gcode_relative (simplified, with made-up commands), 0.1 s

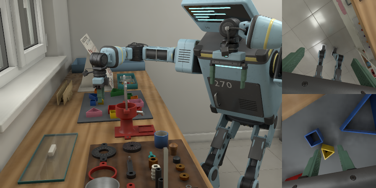R 479 -554 885, 0 0 -100, -85 -52 0, 39. L 421 99 1051, 0 0 -100, 0 -100 0, 110. Base. Camera 1476 542 1328, -74 -61 -28, -63 77 -2

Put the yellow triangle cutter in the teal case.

T1 G91 G1 X-0.3 Y-0.1 Z0.7 A-0.2 B-0.4 C0.0 S23.1
